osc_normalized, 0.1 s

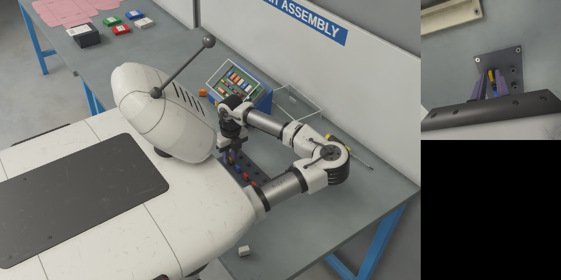R 522 277 28, 0 0 -100, 100 -1 0, 21. Base. Camera -74 -536 1044, 39 62 -68, 84 -55 -1

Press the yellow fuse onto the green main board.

[0.000, 0.000, 0.000, 0.000, 0.000, 0.000, 1.00, 0.000, 0.000, 0.000]
